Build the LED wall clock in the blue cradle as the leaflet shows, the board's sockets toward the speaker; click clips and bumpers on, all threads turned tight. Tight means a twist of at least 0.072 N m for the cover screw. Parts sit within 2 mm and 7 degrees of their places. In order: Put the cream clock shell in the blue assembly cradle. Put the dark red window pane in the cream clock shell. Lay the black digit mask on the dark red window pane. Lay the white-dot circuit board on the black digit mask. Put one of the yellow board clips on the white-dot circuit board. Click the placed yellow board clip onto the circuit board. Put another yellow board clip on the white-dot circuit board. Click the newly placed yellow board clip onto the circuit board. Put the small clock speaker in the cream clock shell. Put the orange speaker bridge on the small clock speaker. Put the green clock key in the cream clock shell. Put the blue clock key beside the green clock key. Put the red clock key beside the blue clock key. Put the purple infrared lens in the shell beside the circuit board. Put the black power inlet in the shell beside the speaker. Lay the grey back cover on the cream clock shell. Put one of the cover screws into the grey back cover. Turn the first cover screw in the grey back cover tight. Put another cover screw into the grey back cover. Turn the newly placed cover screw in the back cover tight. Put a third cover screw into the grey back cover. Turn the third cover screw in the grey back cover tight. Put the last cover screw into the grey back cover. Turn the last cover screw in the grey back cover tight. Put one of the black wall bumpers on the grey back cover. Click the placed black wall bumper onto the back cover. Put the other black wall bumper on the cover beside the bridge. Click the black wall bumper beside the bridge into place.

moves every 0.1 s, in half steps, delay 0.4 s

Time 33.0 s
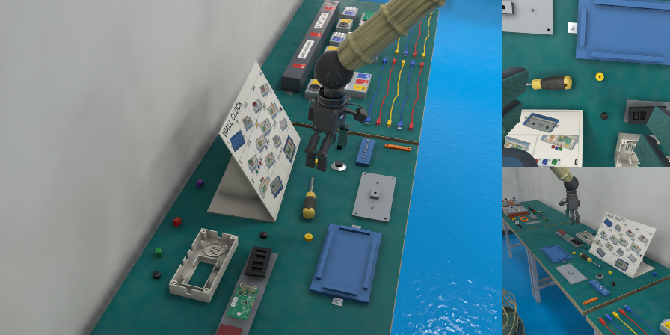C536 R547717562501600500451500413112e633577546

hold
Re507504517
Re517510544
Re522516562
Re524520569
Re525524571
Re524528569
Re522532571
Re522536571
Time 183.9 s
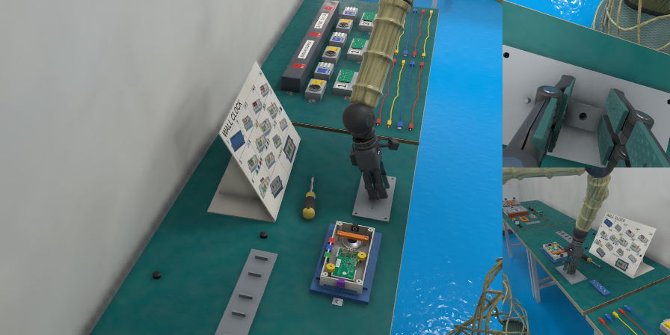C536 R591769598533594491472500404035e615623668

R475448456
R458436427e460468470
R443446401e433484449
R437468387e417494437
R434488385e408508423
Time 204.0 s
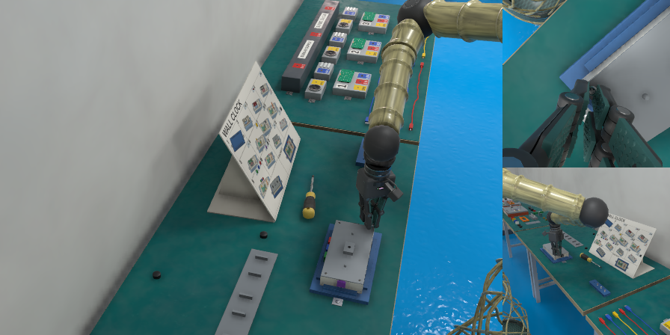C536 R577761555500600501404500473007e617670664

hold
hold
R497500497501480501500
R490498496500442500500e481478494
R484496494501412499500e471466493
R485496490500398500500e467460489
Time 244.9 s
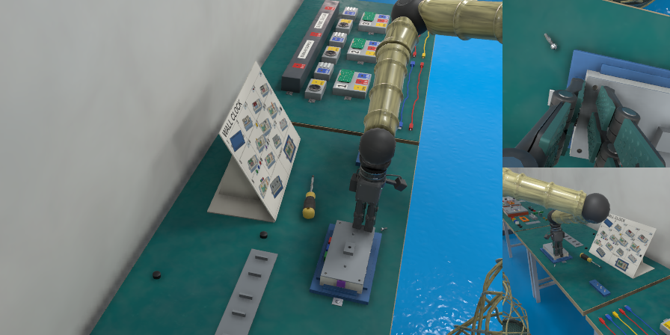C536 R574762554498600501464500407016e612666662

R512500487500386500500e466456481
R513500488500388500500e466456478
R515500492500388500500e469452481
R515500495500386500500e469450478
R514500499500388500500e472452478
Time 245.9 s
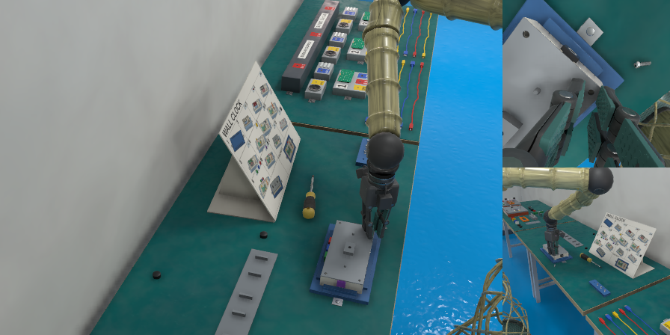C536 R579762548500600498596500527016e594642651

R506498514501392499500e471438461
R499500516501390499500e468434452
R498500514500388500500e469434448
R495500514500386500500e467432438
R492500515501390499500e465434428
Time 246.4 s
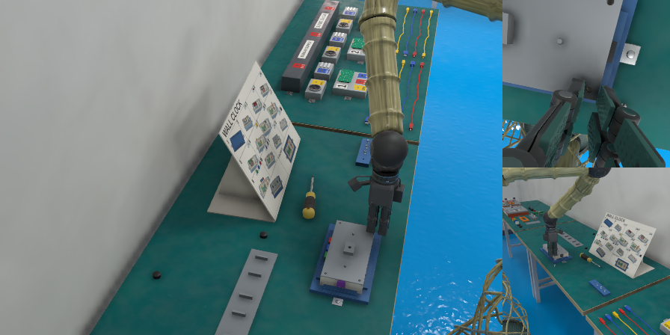C536 R582761551502600500526500596016e586627643

R491502510501398499500e464440423
R492504506501424499484e472460438
R497504503500464500500e487482470
R499502501500492500500
R501500501
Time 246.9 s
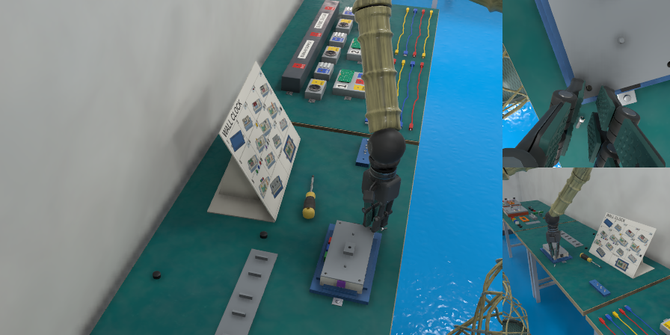C536 R581762555502600502430500571016e577609628

R503500497501522499500
R508500491500560500500e520540550
R509500490500592500500e533564575
R509502490500606500500e536570577
R506500487500612500500e536572567
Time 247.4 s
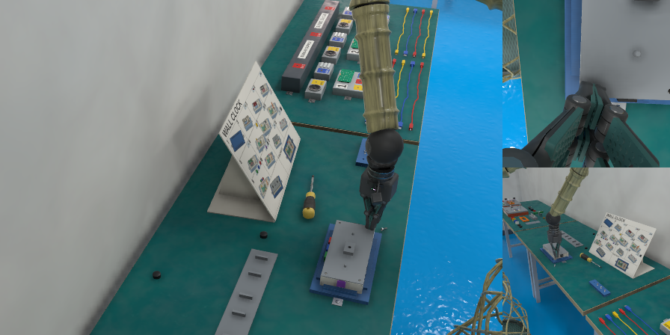C536 R580762556501600502414500552000e574603620

R503500481500612500500e535568560
R500500482500612500500e533566551
R495502485501610501500e529566542
R494502489500608503500e532566539
R491500489499608501500
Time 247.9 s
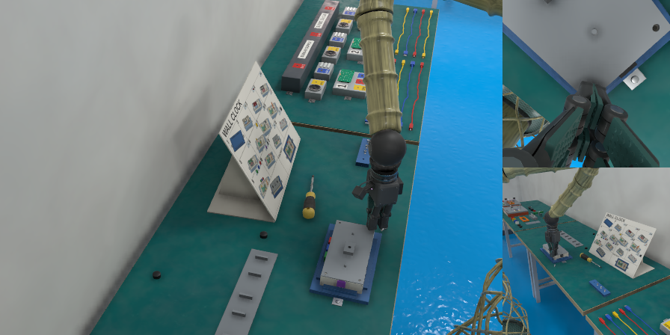C536 R582762553503600501479500598000e581618636

R489500488499608501500e530560529
R485502490500610500500e530560529
R484502494500612500500e528558522
R483500498500612500500e530552524
R485500502499612501500e533548524
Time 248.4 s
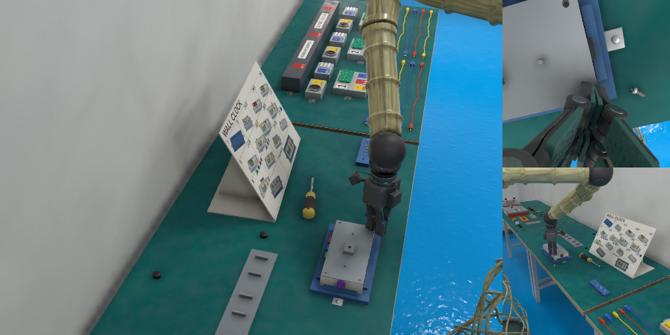C536 R580762549502600499580499560000e590635648

R486502506499614501500e535548523
R486502509500614500500e534548519
R488500511500612500500e534548516
R491500513501612501500e534542519
R495500514501612501500e535542518
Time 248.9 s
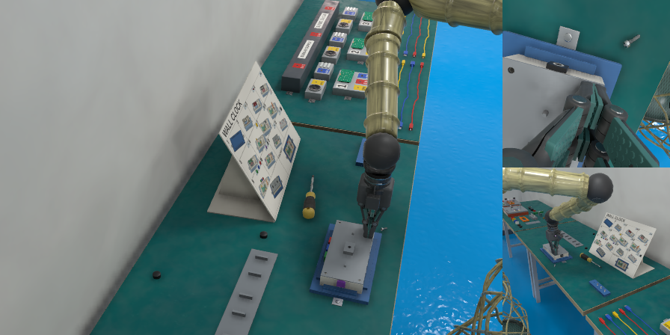C536 R576762548500600498591500460000e598650654

R499500516501612501500e535538518
R502502515499610501500e538540515
R504502514499608501500e536538513
R508502515500608500500e535538509
R511502512501608501500e535538509
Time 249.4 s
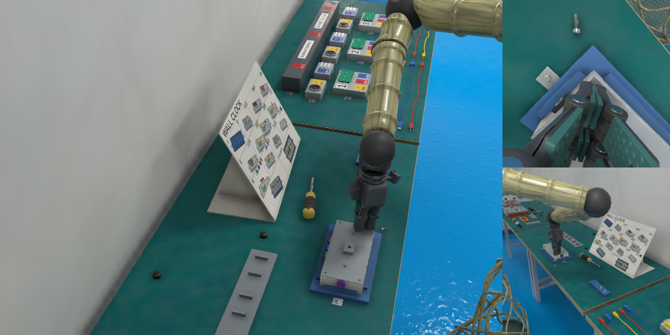C536 R574762552499600500509500400000e607662659

R513502509501608501500e533538508
R513502506500606500500e533538505
R513502504500602500500e531538504
R514502502501592501500e526532501
R510502501501556501500e516520501
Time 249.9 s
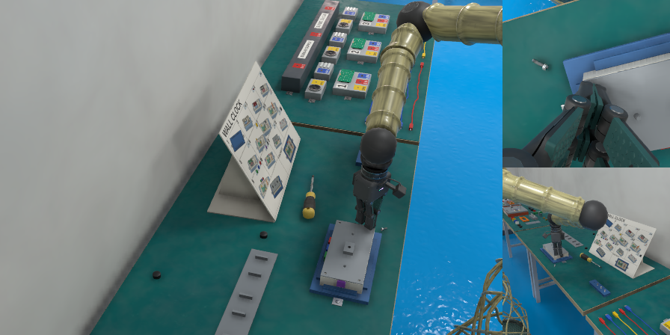C536 R575762555499600502426501433000e617672663

R503502500500520500500
hold
hold
R499502499500498500510
hold
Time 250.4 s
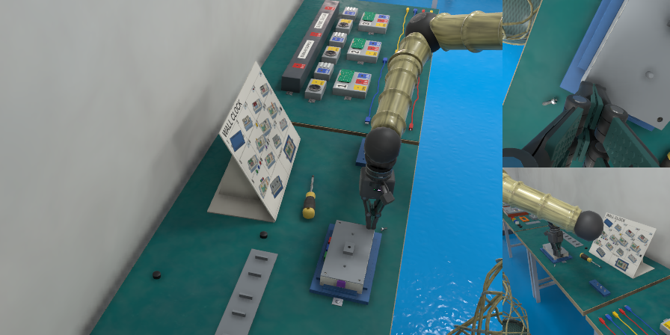C536 R579762556500600502401500511000e624681664

hold
hold
hold
hold
hold
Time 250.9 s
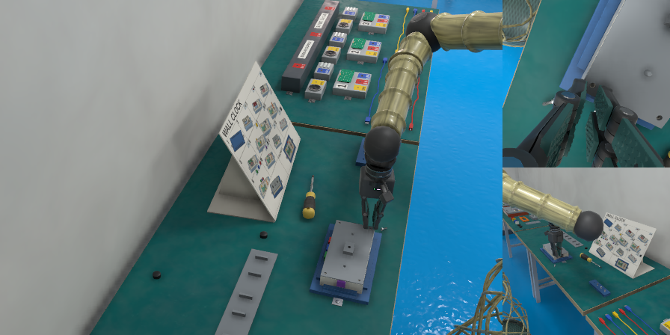C536 R578762556500600501401500511016e625681664

R499504499503492500500
R493502499503458500500
R489500498501422499500e473474494
R487500494501400499500e470470495
R485500492500394500500e467462495
R485500490500392500500e464460492
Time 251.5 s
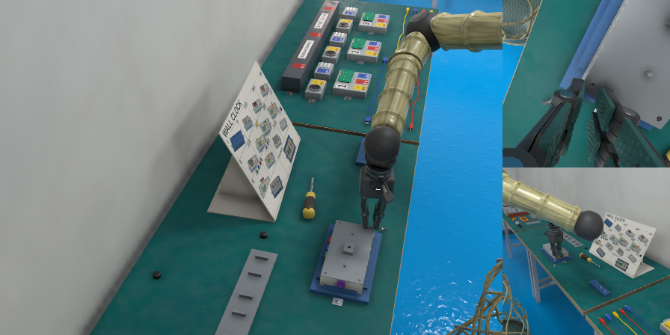C536 R578761556500600502400500506016e624680664

R488500487500392500500e464464489
R492500485500392500500e464464487
R496500483501392499500e464464487
R499500483501390499500e464464484
R500500482500388500500e465462485
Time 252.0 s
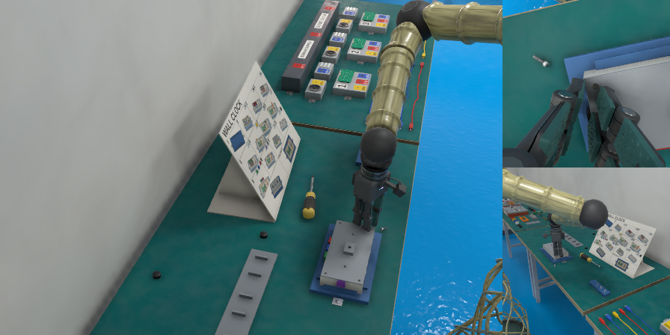C536 R574761555498600501437500423016e616671663

R505500483500388500500e465458485
R509500484500388500500e465458482
R511500488500388500500e468456482
R512500489500388500500e469458481
R515500492500386500500e469454481
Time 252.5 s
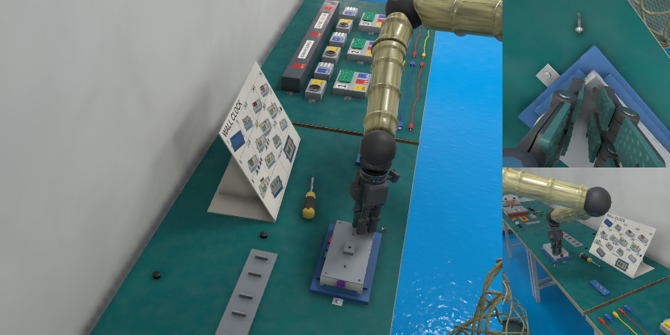C536 R574762550498600500535500406016e607661659

R515500495501386499500e468452479
R514500499501388499500e470452479
R516500503500388500500e473448479
R516500506500388500500e473446476
R513500506501390499500
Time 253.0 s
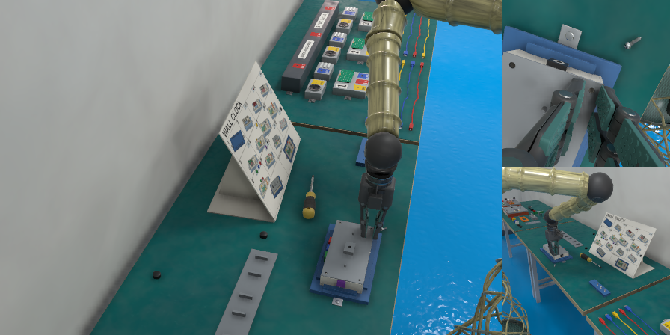C536 R577762548500600498599500485016e598649654

R509500508501392499500e470440471
R508498512500394497500e476444470
R506498514500392497500e474440466
R502500515500390500500e469436456
R499500516500388500500e469432451
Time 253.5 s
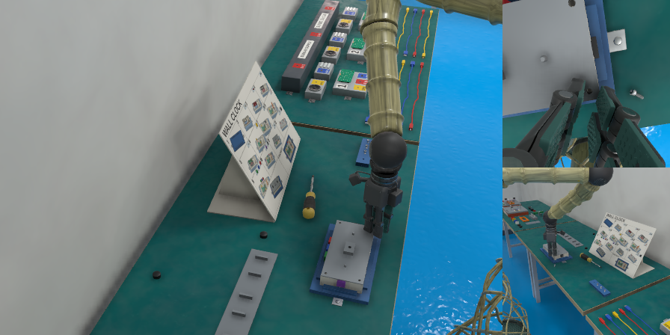C536 R581762549501600499570500572016e590634647

R495500514501386499500e465432440
R492500512501390499500e465436434
R491502510500398500500e466440430
R491504508500426500484e474456445
R496504504501464499500
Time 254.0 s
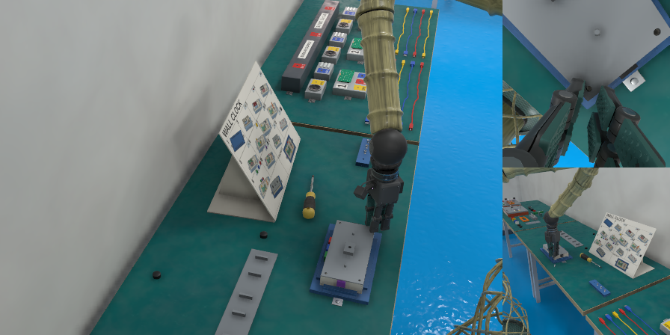C536 R582762553502600501464500593016e582618637

hold
hold
R504500496500524500500
R508500491500562500500e521540551
R509500490500590500500e531560568
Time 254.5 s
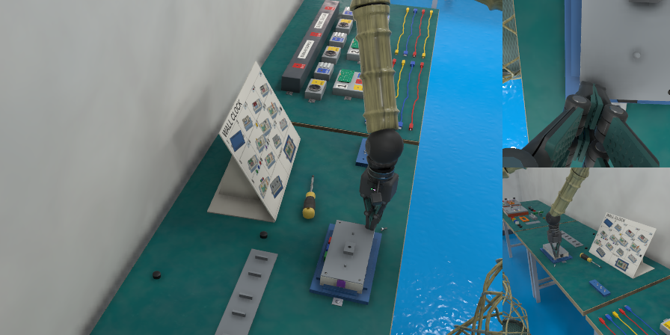C536 R580762556502600502414500552000e575605623

R509500490500606500500e535568569
R508500485500612500500e535568563
R503500481500612500500e534572555
R498500482501612501500e532572548
R495502485501610501500e531566544
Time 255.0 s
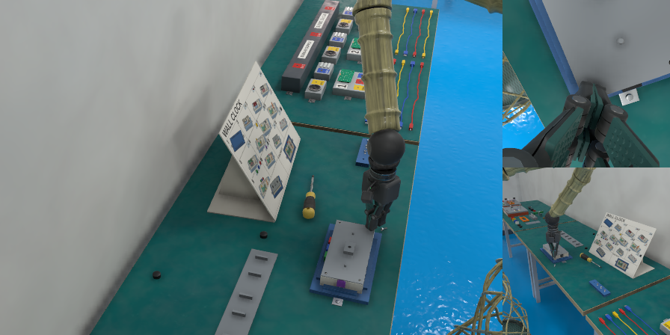C536 R582762554503600501450500587000e579612631

R494502489499608501500e530560535
R491500489499608501500
R488500489500608500500e529556528
R485500490500610500500e530560527
R486502495499612501500e531556525
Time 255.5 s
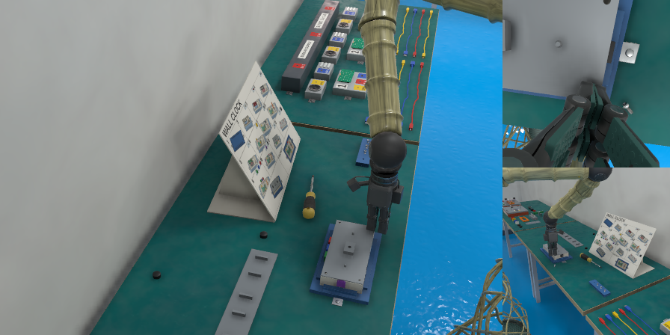C536 R581762550503600500550499586000e587631645

R484502499500612503500e530554521
R485500502500612500500e531552519
R485500505500614500500e532548521
R486502509500614500500e535548521
R491502510500612500500e535548518
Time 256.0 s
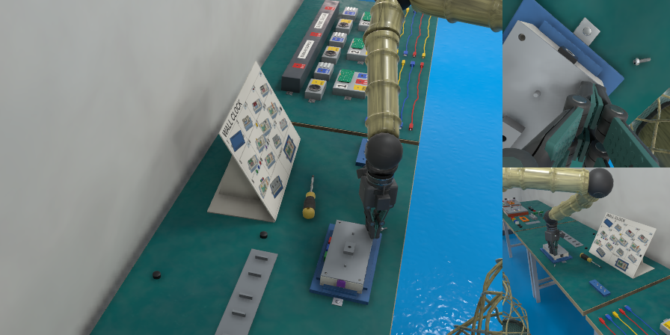C536 R578762548500600498600500500000e595645652

R491500513500612503500e534542516
R494500513500612503500e533542514
R498502514500612500500e536540516
R501500517500610500500e536538513
R504500517501608501500e536538513
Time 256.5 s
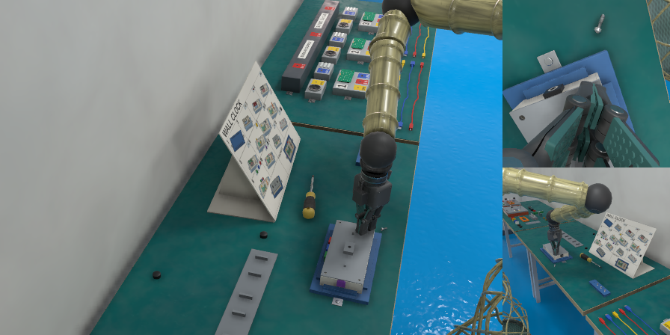C536 R574762550499600499549500413000e604659658

R508502512500608503500e535538512
R510502509500608503500e533538508
R513502509500608500500e534538507
R515502508500606500500e533536505
R514502505500602500500e530536503
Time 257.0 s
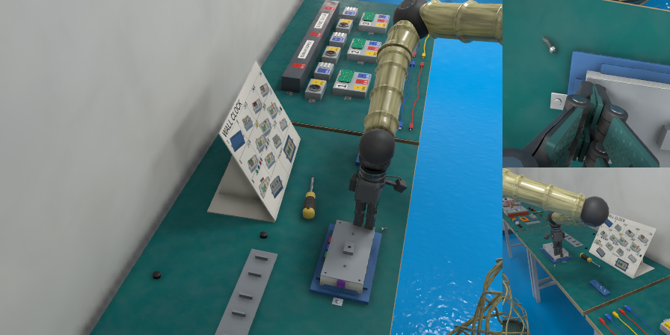C536 R574762554499600501458501409000e614669662

R513502501501592501500e526534501
R507502501501556501500
R503502500500520500500
hold
hold
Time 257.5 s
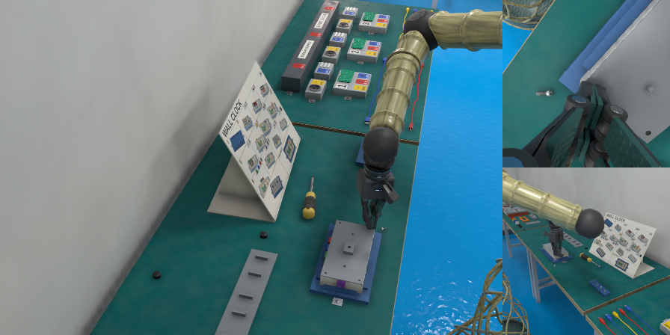C536 R578762556501600502400501495000e623679664

R499500499501498501510
hold
R501502499
hold
hold
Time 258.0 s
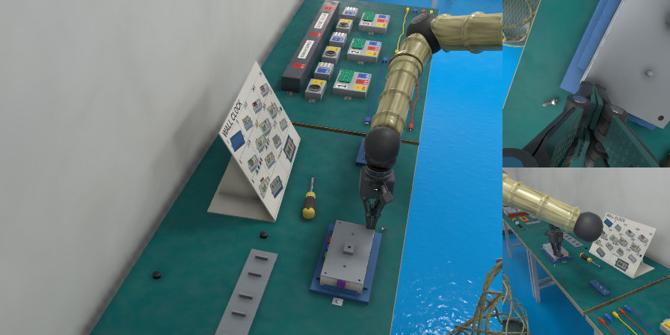C536 R578762556501600502401500512000e625682664

hold
hold
hold
hold
R500504497500492497500
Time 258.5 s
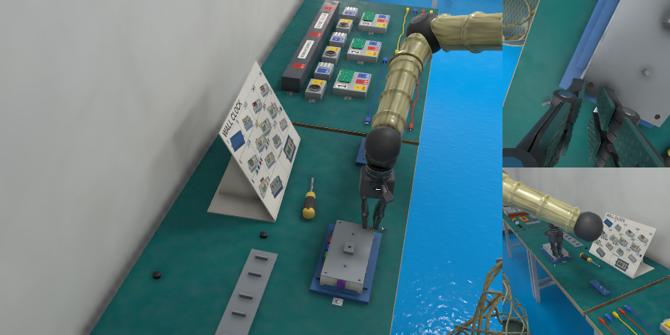C536 R578762556500600502401499512016e625681664

R494502498500458497500
R490500496501422499500e476476497
R487500494501400499500e470470495
R485500492501394499500e466464493
R485500490500392500500e464462492
R488500487500392500500e465464491
R492500485500392500500e465462491
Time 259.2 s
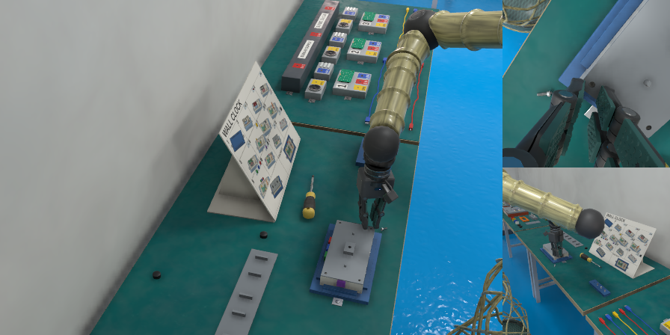C536 R577761556500600502402500483016e622678664

R495500485500392500500e467464489
R499500483501390499500e464464487
R503500481501388499500e462464482
R505500483500388500500e464458484
R507500483500388500500e465456485
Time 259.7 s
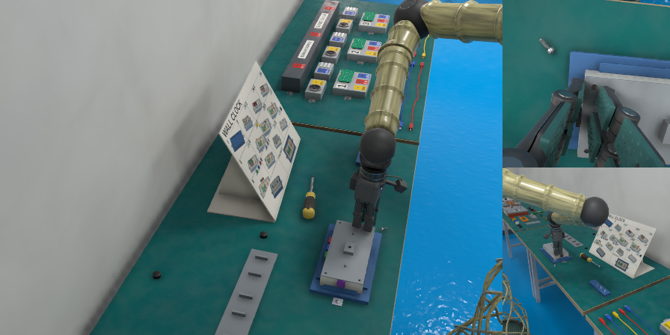C536 R574761554498600501463500407016e613668662

R512500487500388500500e468458482
R512500489500386500500e469456483
R514500494500386500500e471452485
R514500496501388499500e469452481
R514500499501390499500e470452479
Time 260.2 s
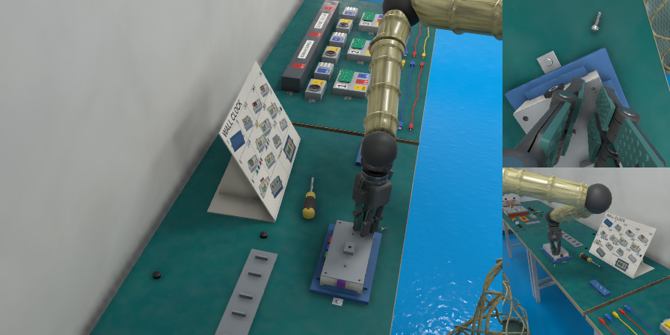C536 R574762549498600499553500415016e603658658

R516500501500392500500e473450482
R516500503500392500500e472446478
R515500508501392499500
R510500509501392499500e473446473
R508500512501392499500e477446477
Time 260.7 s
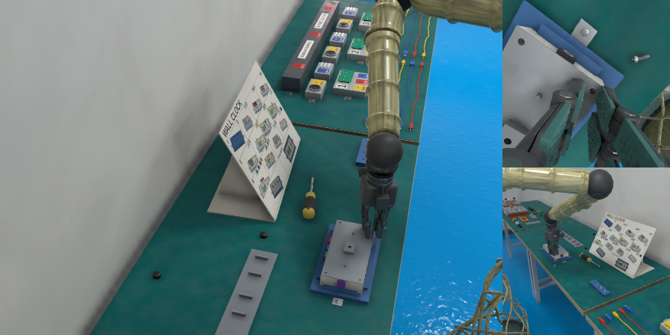C536 R578762548500600498600500505016e595645652

R506498514500392497500e474440469
R502500515499392499500e471438458
R498500514500392500500e469436454
R496500513500390500500e469438448
R494500513501390499500e465436437
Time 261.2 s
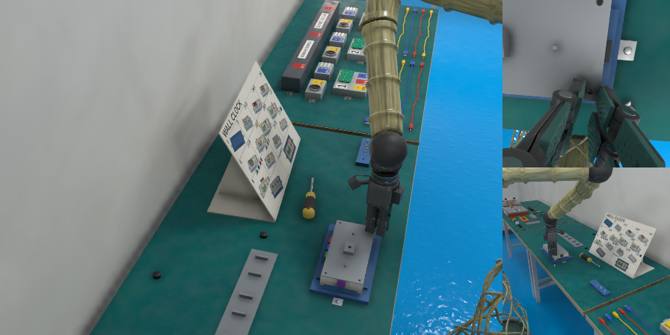C536 R582762550502600500548500588016e588630646

R489502512501396499500e465438431
R489504506500418500484e471452439
R496504504500456500500e485480468
hold
hold
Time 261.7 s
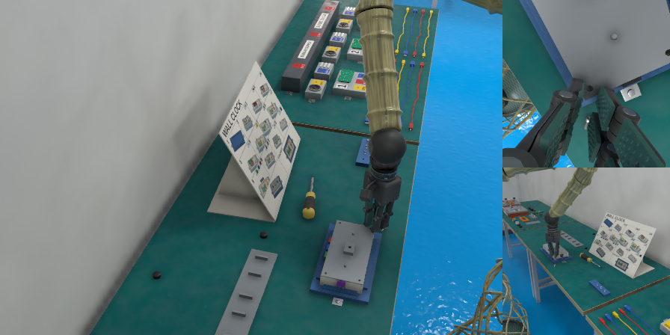C536 R582762555502600501441500581016e580613633

R503500497501516499500
R507500493501554499500e515532535
R508500488500586500500e529556561
R511500488500604500500e535566569
R508500488500610500500e535568560
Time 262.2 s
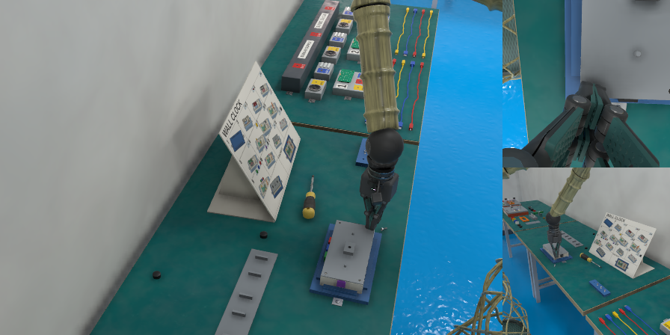C536 R580762556501600501415500552000e576606625

R503500484501612501500e534572555
R499500480501612501500e531568546
R496502483499610501500e532564542
R495502488499610501500e529560537
R492500488500608500500e530562532
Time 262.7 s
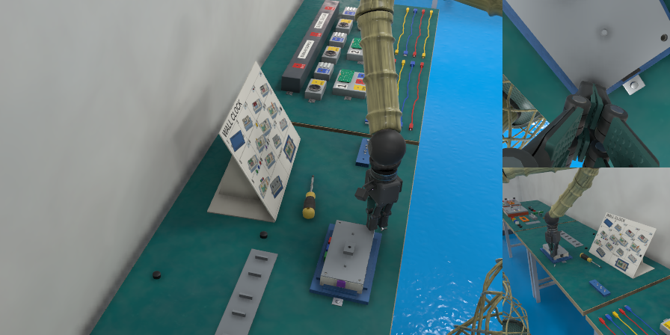C536 R582762553503600501466500594000e583620638

R488500489500608500500e529556528
R487502491500608500500e527552524
R484502494499608501500e528550522
R484502497500608503500e528550522
R485500502501610501500e531554519
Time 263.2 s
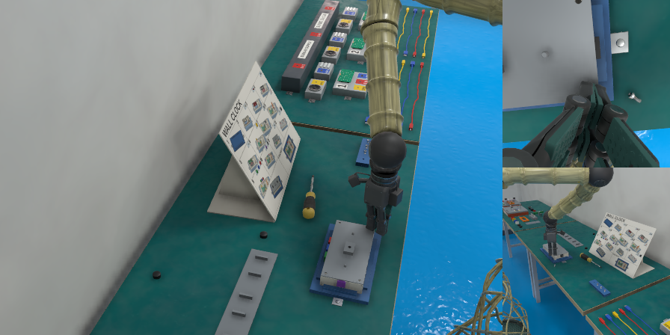C536 R581762549502600499571499570000e591637649

R485500505500612500500e531550517
R485502508499614501500e534546519
R488500511499614501500e534544516
R491500513500612500500e534542516
R494502513500612500500e535544515
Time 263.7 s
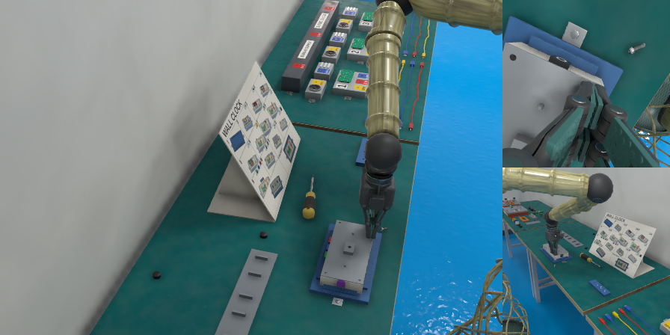C536 R577762548500600499597500475000e599652655

R497502516501612501500e535542515
R502500515501612501500e536542513
R504502514500610503500e536538513
R506500514500608503500e535534512
R509502511500606500500e535538509
